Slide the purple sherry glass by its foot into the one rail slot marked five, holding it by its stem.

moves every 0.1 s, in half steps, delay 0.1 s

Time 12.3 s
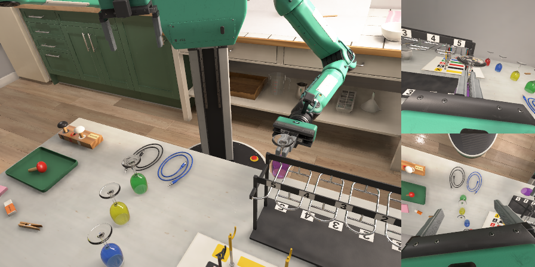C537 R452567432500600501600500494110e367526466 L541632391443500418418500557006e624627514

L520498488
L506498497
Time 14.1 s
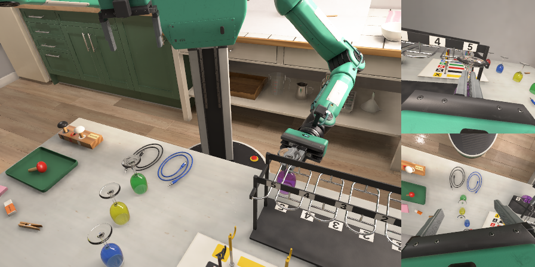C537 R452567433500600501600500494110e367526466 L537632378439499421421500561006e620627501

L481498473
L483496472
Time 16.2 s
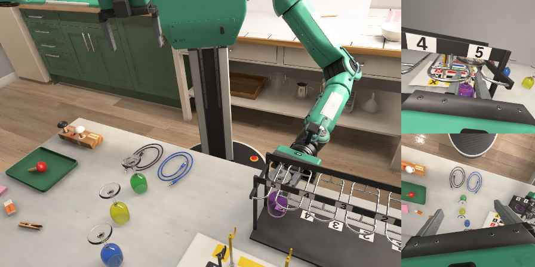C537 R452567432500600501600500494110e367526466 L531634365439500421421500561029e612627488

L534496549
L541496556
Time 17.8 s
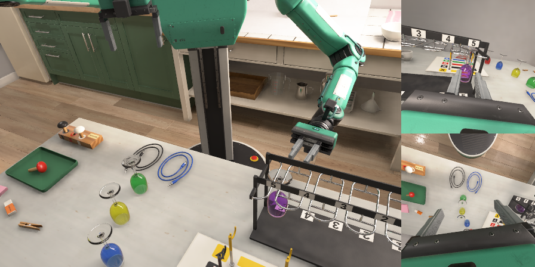C537 R452567433500600501600500494110e367526466 L547633387439500421421500561029e625626512

hold
hold
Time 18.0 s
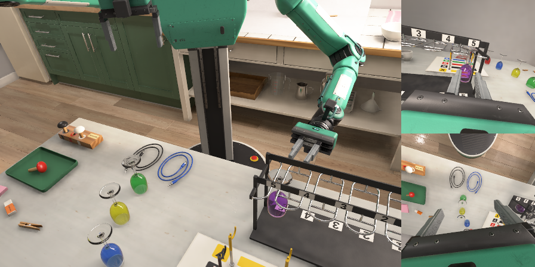C537 R452567433500600501600500494110e367526466 L547633387439500421421500561029e625626512

done
